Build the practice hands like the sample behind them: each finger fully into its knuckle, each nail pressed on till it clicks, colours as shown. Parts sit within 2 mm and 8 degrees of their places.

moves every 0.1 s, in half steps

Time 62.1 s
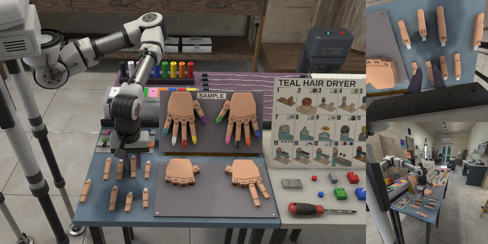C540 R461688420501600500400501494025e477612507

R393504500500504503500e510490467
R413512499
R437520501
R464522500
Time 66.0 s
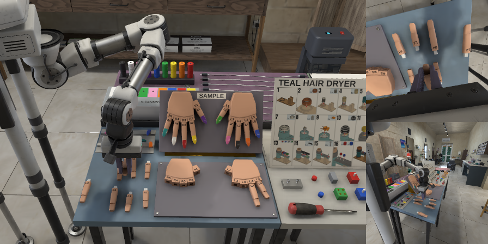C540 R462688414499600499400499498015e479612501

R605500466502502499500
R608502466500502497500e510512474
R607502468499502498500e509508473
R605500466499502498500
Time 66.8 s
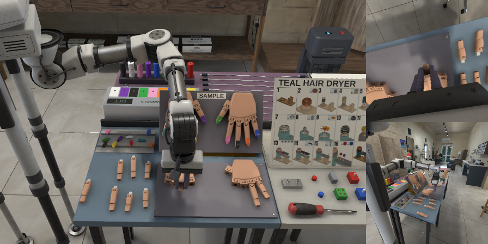C540 R505688400499600500400499501015e483618487

R608498466
R605500466502502499500
R607500465e502516418
R606500463500502497500e499518407
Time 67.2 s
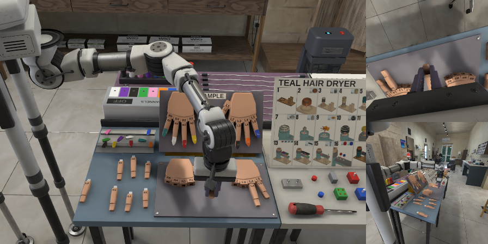C540 R527688393498600500400498502015e485622472

R604500464499502498500e491522398
R592504469499502498500e485522393
R577506473
R554514481
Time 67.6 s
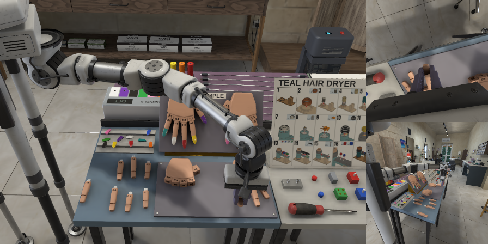C540 R546689388498600499400498504015e482627450

R530524489
R514526499
R507520502
R501512504
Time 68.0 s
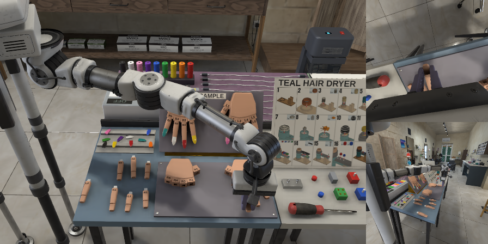C540 R550693387499600500400499503015e479631442

hold
hold
hold
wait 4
R503502500500502500500
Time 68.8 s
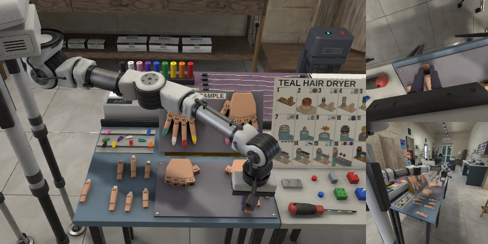C540 R550694387499600500400499504015e480631443

R504506502502504499500
R502510503
R501510504499502498500
R499510506
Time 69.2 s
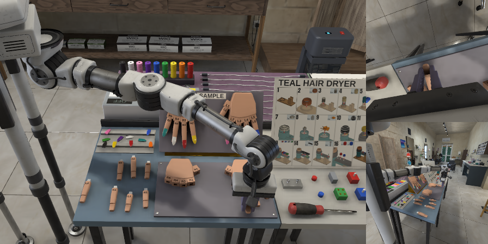C540 R551695388500600500400500506015e480632444

R499510506
R501512504
R500512503
R500510503
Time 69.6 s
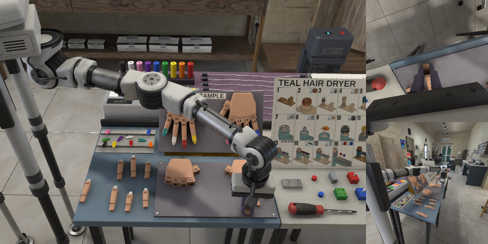C540 R551698388500600499400500506015e481633446

R501508504
R501506504
R501502507
R500500510
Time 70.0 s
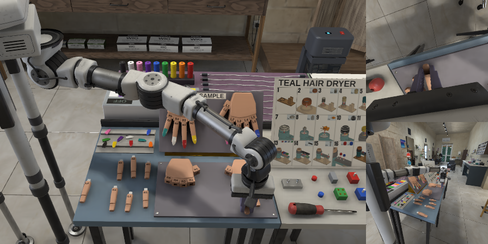C540 R551699389500600499400500506015e481633447

R501500512
R500500510
R501502512
R501500512
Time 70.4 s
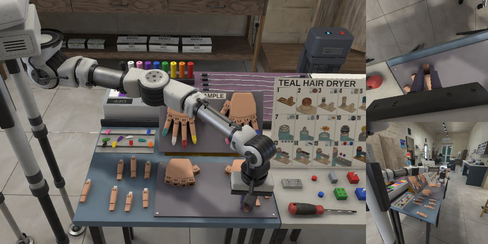C540 R551699392500600499400500506015e482633450

R500500510
R502500509
R501500507
hold
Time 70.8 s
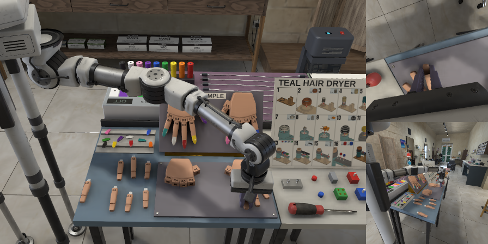C540 R551699393500600499400500506015e483633453

hold
R501500502501500502510
R501500502501500502505
hold
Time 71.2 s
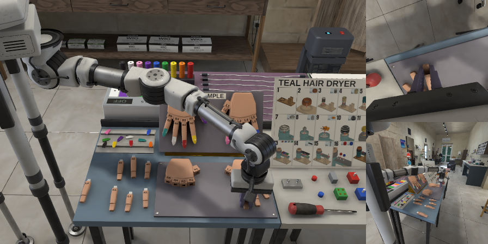C540 R551699393500600499400500506016e482633452

hold
hold
R499500498
hold
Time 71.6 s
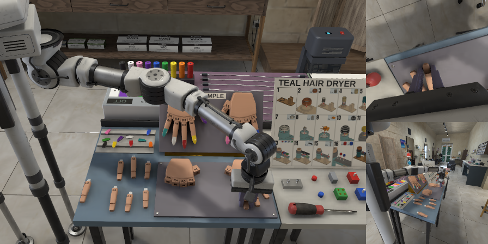C540 R551699393500600500400500506020e482633452

hold
hold
R500488500
R499474498500500500505
R490458500
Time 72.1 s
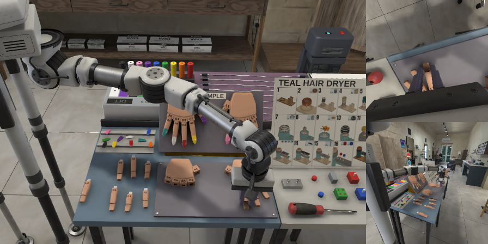C540 R551695393500600500400500506020e483632452

R476452501e505462539
R447458503
R417474504
R395488506500500500500e506472592
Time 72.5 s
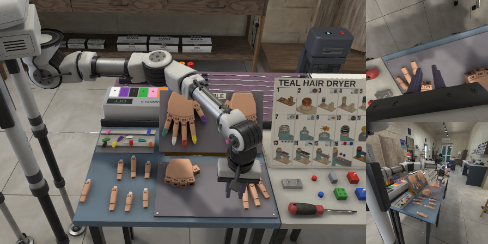C540 R538688394500600500400500506025e484625464

R388496506e502472577
R385500506e498476565
R387502505e498486550
R387502505e496486544
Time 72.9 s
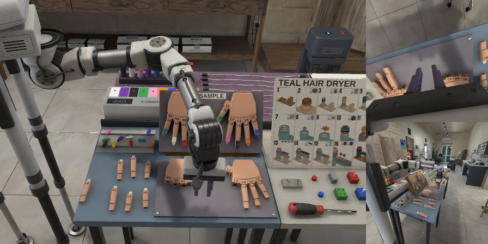C540 R515688395501600500400501506025e484620478

R387502505e496486534
R384500504e495484526
R386500503e496488521
R387500505e496486511
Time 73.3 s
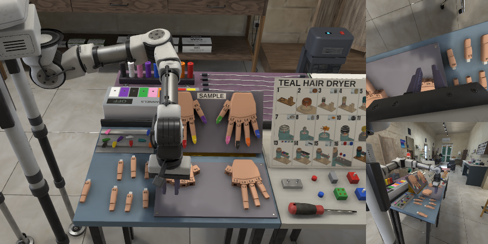C540 R492688396501600499400501506025e483616485

R386500503e496486505
R386500503e497486500
R387500505e498488491
R387500505e499490486
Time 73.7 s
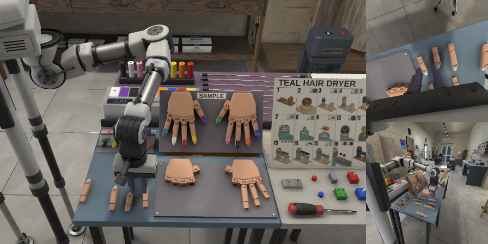C540 R468688397500600499400500506025e483613485

R386500503e500490477
R386500503e500492467
R388500503e500492457
R390502505e499494450
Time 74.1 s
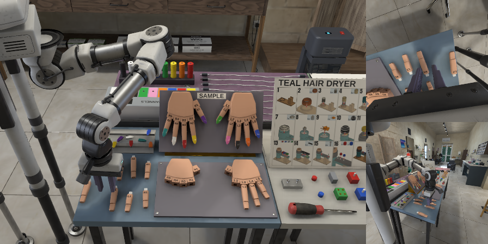C540 R445688398500600500400500506025e483611479

R394506504500498500500e500494444
R414516504e499502447
R438522502e500508457
R467522503e500510474
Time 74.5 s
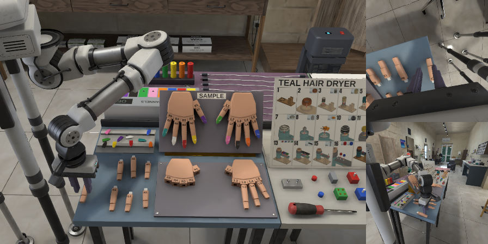C540 R429691398500600500400500505025e483611469

R487516500
R497510500
hold
hold
hold
